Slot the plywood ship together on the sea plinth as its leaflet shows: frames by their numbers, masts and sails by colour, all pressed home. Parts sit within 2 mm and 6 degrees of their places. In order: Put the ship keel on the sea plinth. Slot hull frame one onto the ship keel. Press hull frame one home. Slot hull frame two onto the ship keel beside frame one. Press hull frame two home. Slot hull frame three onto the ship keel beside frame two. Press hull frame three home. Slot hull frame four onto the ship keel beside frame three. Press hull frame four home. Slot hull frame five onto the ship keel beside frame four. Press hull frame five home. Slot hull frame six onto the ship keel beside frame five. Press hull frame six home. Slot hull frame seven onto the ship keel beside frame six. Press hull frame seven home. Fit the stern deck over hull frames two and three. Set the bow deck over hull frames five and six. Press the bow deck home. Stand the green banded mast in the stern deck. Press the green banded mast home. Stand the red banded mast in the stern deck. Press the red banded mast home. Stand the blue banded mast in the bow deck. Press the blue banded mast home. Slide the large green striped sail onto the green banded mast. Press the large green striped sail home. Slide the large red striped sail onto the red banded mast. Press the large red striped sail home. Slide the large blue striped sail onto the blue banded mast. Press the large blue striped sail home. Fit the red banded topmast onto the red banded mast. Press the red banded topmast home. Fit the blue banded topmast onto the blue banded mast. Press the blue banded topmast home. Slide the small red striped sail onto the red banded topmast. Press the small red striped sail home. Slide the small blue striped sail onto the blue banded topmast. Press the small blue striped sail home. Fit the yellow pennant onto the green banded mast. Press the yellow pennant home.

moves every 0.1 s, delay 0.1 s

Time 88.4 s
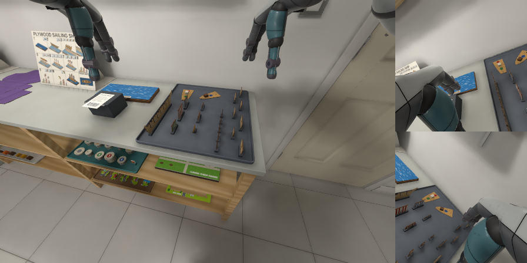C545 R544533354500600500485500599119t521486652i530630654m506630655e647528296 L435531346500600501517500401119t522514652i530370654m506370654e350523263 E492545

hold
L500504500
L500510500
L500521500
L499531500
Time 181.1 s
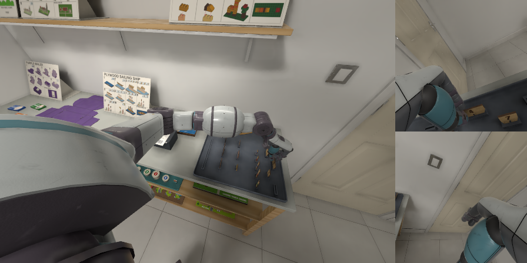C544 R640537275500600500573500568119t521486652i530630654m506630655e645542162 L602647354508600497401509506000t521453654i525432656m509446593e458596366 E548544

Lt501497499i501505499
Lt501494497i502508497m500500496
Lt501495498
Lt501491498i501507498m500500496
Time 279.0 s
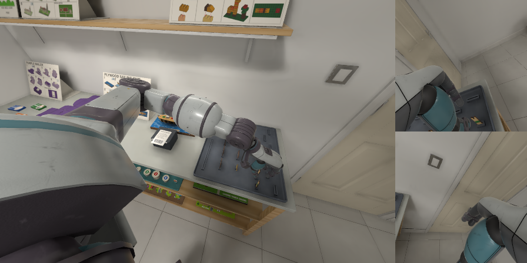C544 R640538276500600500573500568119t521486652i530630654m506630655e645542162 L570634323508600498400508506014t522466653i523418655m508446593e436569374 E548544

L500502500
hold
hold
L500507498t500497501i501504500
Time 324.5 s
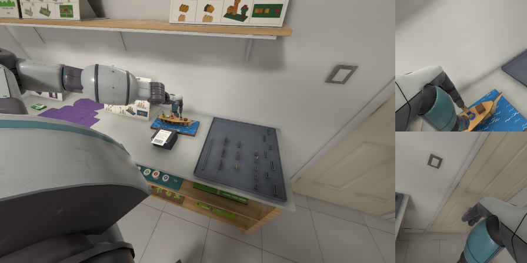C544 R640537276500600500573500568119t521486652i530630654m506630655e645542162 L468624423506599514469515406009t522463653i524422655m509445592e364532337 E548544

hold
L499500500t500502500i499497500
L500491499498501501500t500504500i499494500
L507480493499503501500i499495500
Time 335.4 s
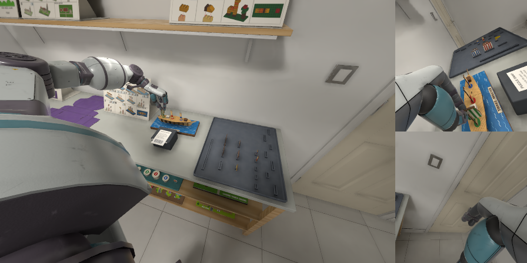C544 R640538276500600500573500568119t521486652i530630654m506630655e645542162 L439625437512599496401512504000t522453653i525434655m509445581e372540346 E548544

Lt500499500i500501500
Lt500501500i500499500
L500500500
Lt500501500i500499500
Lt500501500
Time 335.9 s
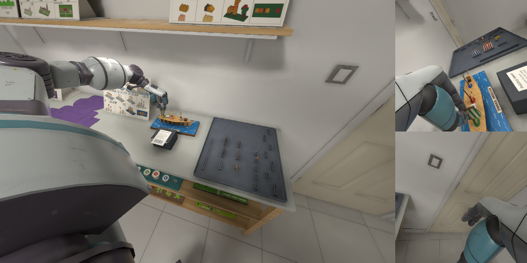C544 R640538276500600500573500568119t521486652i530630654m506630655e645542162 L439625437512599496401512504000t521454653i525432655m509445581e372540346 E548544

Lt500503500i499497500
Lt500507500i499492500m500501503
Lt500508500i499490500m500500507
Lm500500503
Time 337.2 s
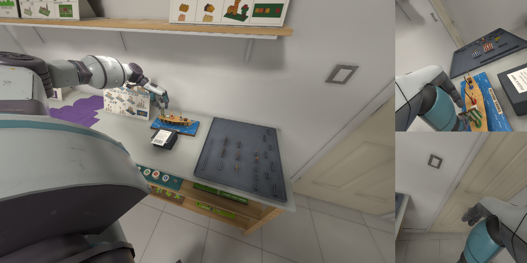C544 R640538276500600500573500568119t521486652i530630654m506630655e645542162 L439621437512599496401512505009t521463653i524421655m508446593e371539345 E548544

L492495499501511500500
L491499499501514500500
L491500500501514500500
L493501500500511500500
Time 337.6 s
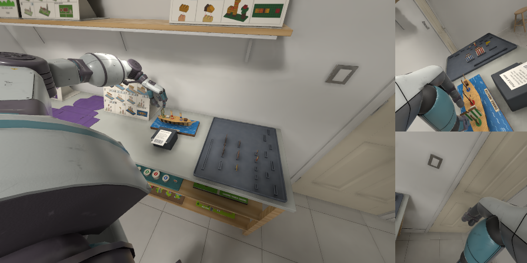C544 R640538276500600500573500568119t521486652i530630654m506630655e645542162 L436619436511599496403512521009t521463653i524421655m508446593e374541348 E548544

L496503499500507500500
L497506499500504501500
L499508500
L500508500
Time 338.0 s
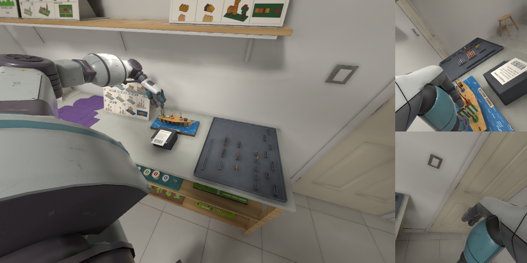C544 R640538276500600500573500568119t521486652i530630654m506630655e645542162 L434621436511599495405512530009t521463653i524421655m508446593e375542349 E548544

L500506500
hold
hold
hold
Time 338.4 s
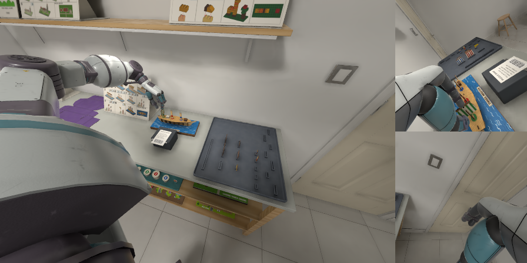C544 R640538276500600500573500568119t521486652i530630654m506630655e645542162 L434622436511599495405512530008t521463653i524422655m508446593e376542350 E548544

L500503501500503500500
L500504501500505500500i499499500
L501506501
L500508501
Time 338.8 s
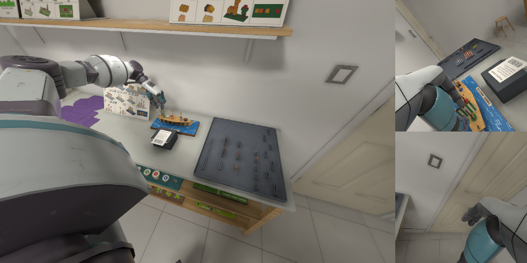C544 R640538276500600500573500568119t521486652i530630654m506630655e645542162 L434622436511599495407512534009t521463653i523422655m508446593e377543351 E548544

L499510500
L499511500
L499511501
hold
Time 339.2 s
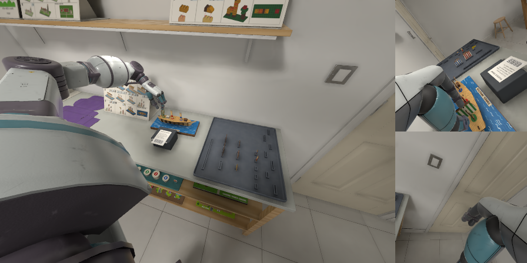C544 R640538276500600500573500568119t521486652i530630654m506630655e645542163 L435623437512599495407513534008t521463653i523422654m508446593e377544352 E548544

hold
hold
L499502501t500504500i499493500
L501494500
L510484494i498493500
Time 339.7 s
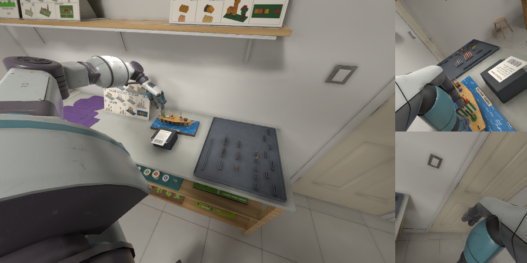C544 R640538276500600500573500568119t521486652i530630654m506630655e645542162 L434622436511599495407513534012t521464653i523419654m508446593e377543351 E548544

L521478487500499501500i499499500
L534483478500497501500i500501500
L543494473500496501500i500502500
L547503471500495500500
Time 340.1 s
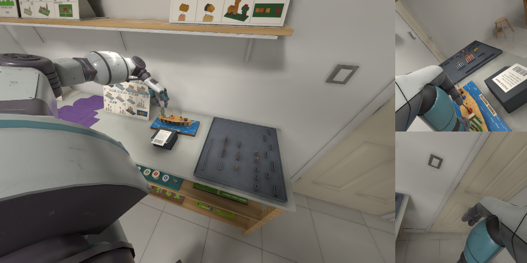C544 R640537276500600500573500568119t521486652i530630654m506630655e645542162 L445616430509599495406511532015t521466653i523416654m508446593e373540347 E548544

L547507471500496499500
L546509471500496499500
L547508471500496499500i500501500
L547508470500496500500
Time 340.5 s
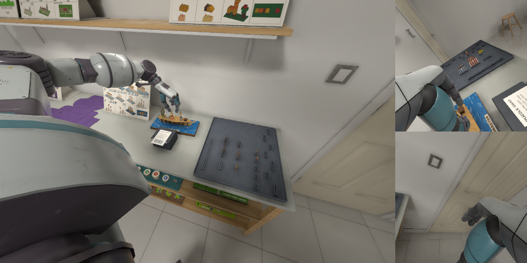C544 R640538276500600500573500568119t521486652i530630654m506630655e645542162 L464619419509599496404510526015t521466653i523417655m508446593e372539346 E548544

L547508470500496500500
L547509471500496499500
L548508471500496499500
L548509471500496499500
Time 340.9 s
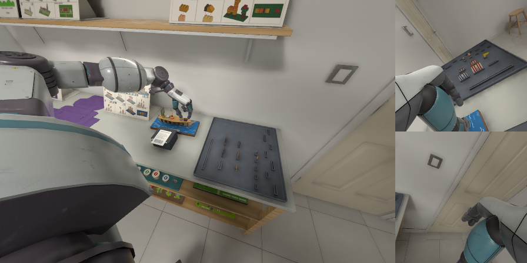C544 R640538276500600500573500568119t521486652i530630654m506630655e645542162 L483622407509600496403509521015t521466653i523417655m508446593e374540348 E548544

L547509470500496500500
L547509470500496500500
L547508470500496499500
L547508471500496499500
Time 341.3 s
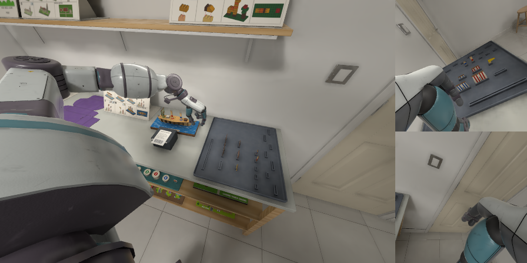C544 R640538276500600500573500568119t521486652i530630654m506630655e645542162 L503626395508600497402509515015t521466653i523417655m508446593e380545353 E548544

L546508471500496500500e521513515
L547509470500496500500e525513516
L548508470501496500500e528513517
L545509472500496500500
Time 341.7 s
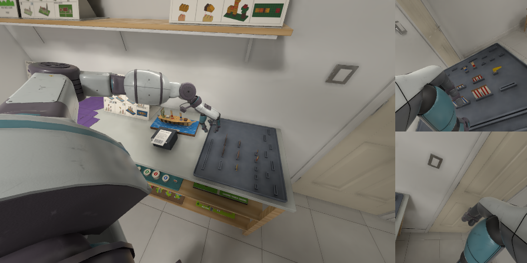C544 R640537276500600500573500568119t521486652i530630654m506630655e645542162 L523629384508600497401508509015t521466653i523417655m508446593e390551360 E548544

L536508477500497500500
L526507483
L516507489
L507505495
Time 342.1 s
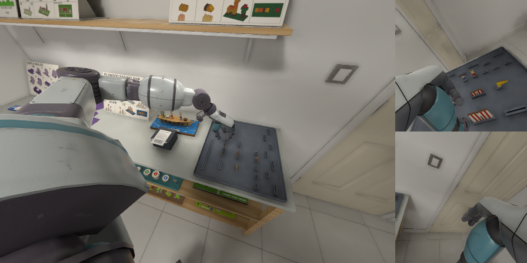C544 R640537275500600500573500568119t521486652i530630654m506630655e645542162 L536632375508600497400508506015t521466653i523417655m508446593e398556364 E548544

hold
L500501500
hold
hold
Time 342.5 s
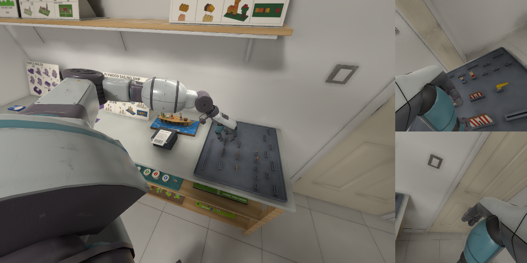C544 R640537275500600500573500568119t521486652i530630654m506630655e645542162 L537633375508600498401508506015t521466653i523417655m508446593e399556364 E548544

hold
L500507499t500497500i500502500
L499515497500499499500t500496500i500504500
L499519497t500496500
L499517498t500496500i500504500
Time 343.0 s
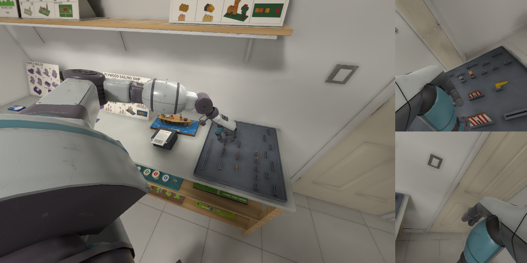C544 R640537275500600500573500568119t521486652i530630654m506630655e645542162 L537637374509600498401509505010t521463653i523420655m508446593e399557364 E548544

L500515499t500497500i500504500
L500513499t500497500i500504500
L500508500t500497500i501504500
L500503500t500496500i501505500
